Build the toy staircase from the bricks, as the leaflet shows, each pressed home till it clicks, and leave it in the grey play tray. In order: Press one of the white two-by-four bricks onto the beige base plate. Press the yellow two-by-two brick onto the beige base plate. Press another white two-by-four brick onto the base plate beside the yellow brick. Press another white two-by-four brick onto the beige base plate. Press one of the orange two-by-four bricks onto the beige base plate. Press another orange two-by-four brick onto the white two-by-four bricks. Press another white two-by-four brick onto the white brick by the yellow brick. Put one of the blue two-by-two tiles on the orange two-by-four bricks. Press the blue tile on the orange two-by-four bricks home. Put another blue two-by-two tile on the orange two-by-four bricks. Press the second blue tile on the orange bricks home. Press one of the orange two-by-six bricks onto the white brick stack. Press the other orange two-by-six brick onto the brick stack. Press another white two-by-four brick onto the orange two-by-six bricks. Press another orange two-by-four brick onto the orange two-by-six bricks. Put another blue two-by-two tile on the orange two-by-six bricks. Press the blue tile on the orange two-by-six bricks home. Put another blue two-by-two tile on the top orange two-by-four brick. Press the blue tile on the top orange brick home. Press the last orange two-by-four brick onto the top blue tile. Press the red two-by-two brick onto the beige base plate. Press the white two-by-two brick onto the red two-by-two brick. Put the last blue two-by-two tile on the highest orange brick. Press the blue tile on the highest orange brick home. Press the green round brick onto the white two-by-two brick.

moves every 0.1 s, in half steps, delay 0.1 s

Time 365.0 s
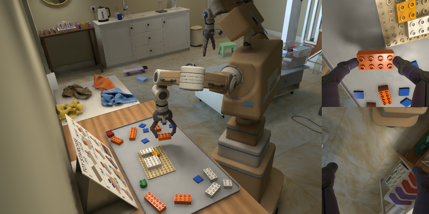C530 R568635664500600500444500417126t500426646i500574647e622568673 L489685503500600501401500484057t500538646i500464646e524595466

L478496375498484500500
L478496375498484500500
L478496383496484502500
L482498403496486502500
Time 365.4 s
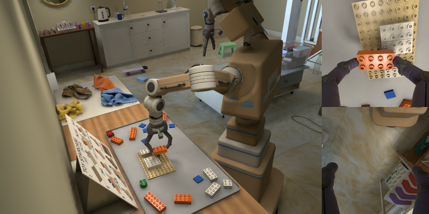C530 R568635664500600500444500417126t500426646i500574647e623568673 L483685477501600502404501472057t500538646i500464646e531594462

L486502423496490500500
L492506447496494500500
L498508470496496502500
L501504488
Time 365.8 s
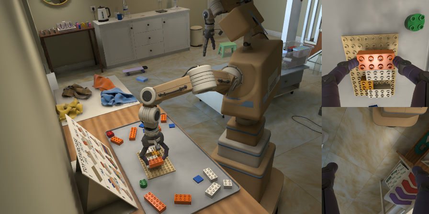C530 R568635664500600500444500417126t500426646i500574647e623568673 L479686460501600501406501465057t500538646i500464646e530595461

L502500496
hold
hold
hold
L502504504
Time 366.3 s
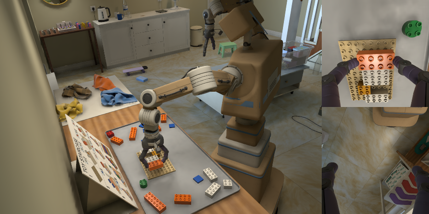C530 R568635664500600500444500417126t500426646i500574647e623568673 L479687458500600500407500464057t500538646i500464646e531595461

L504510506
L504518504
L502520502
L502516502
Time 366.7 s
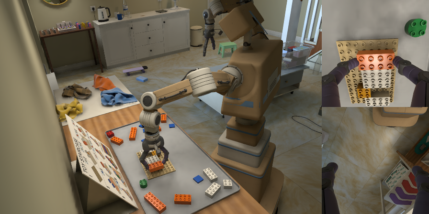C530 R568635664500600500444500417126t500426646i500574647e623568673 L479691459500600500407500464057t500538646i500464646e530597460

L504510502
hold
hold
L502496500
hold
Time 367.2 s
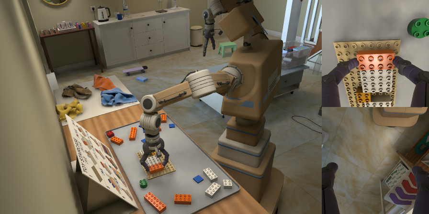C530 R568635664500600500444500417126t500426646i500574647e623568673 L479693459500600500407500464057t500538646i500464646e530598460

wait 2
L502498500
L502500500
L502502502
L504508502
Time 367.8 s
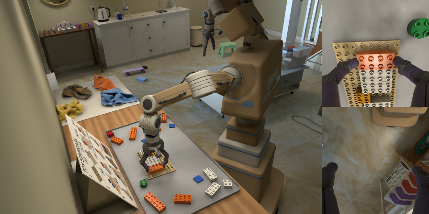C530 R568635664500600500444500417126t500426646i500574647e623568673 L479693459500600500407500464057t500538646i500464646e529599460

L504514502
L504520500
L504524500
L504524500
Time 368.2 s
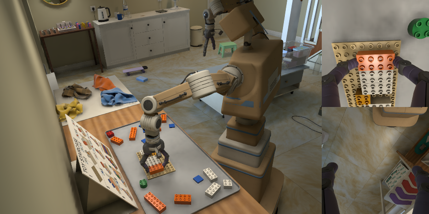C530 R568635664500600500444500417126t500426646i500574647e622568673 L479694459499600499407499464057t500538646i500465646e529599460

L502520500502500498500
L502508500
L502498500
L502498500
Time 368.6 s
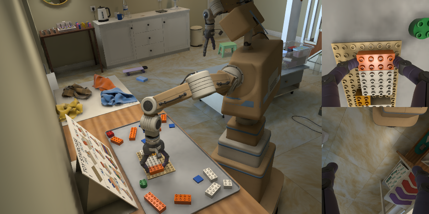C530 R568635664500600500444500417126t500426646i500574647e622568673 L479695459500600500407500464057t500538646i500465646e529600460

hold
L504498502
hold
Lt500477495i500534490
Lt500492499i500512498
L504496500t500501500i500499500
Lt500503500i500497500
L504492500t500505500i500496500
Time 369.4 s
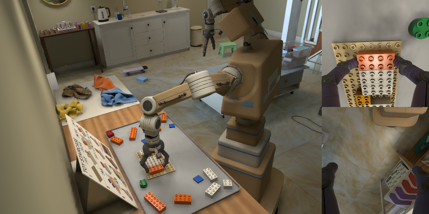C530 R568635664500600500444500417126t500426646i500574647e622568673 L479694459500600500407500464059t500539646i500463646e529599460

L506476498500498500500t500506500i500493500
L509462491500492500500t500504500i500494500
L525462468500474500500t500501500i500497500
L541472442500454500500t500499500
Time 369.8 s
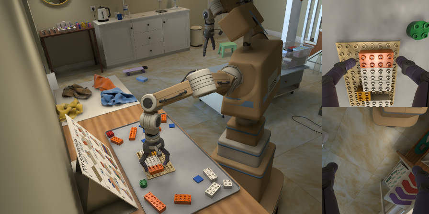C530 R568635664500600500444500417126t500426646i500574647e623568673 L480690458500600500408500461071t500545646i500457646e530597460

L550484426500442500500
L552494421500440500500
L556500419500438500500
L556500421500438500500
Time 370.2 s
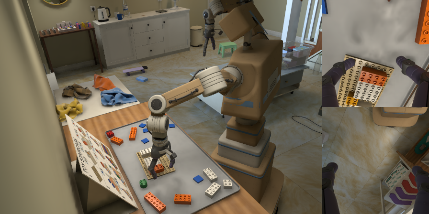C530 R568635664500600500444500417126t500426646i500574647e623568673 L489687444500600500429500429071t500544646i500457646e539595457

L554500421498438500500
L552500425498440498500
L543500438498452498500
L536502449498462500500
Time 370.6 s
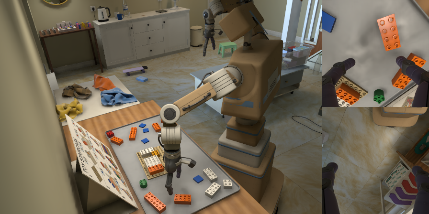C530 R568635664500600500444500417126t500426646i500574647e622568673 L500688427500600500468500405071t500544646i500457646e545597454

L525506466498474500500
L516508481500484500500
L507506493500494500500
hold
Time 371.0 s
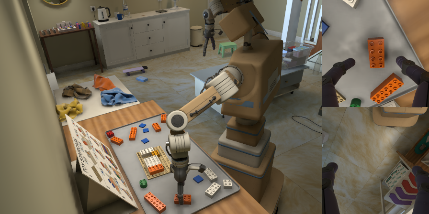C530 R568635664500600500444500417126t500426646i500574647e622568673 L506690418500600501490501401071t500544646i500457646e546600452

hold
hold
L502510500t500488500i500512500
L502524498
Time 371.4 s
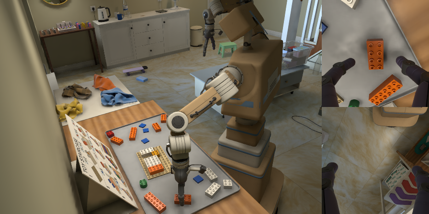C530 R568635664500600500444500417126t500426646i500574647e622568673 L506690418500600500490500401071t500544646i500457646e546600452

L502526498t500488500i500512500
L502516500t500488500i500512500
Lt500488500i500512500
L502498502t500488500i500512500
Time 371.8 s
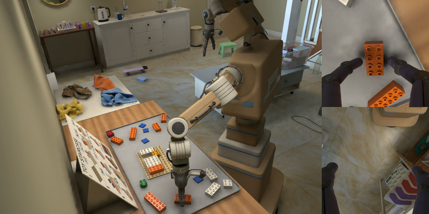C530 R568635664500600500444500417126t500426646i500574647e622568673 L506696418500600500490500401039t500527646i500472646e545603451

Lt500496500i500505500
Lt500493497i500511496
Lt500483493i500526489
Lt500473487i500538480
hold
L502494500t500473487i500538480
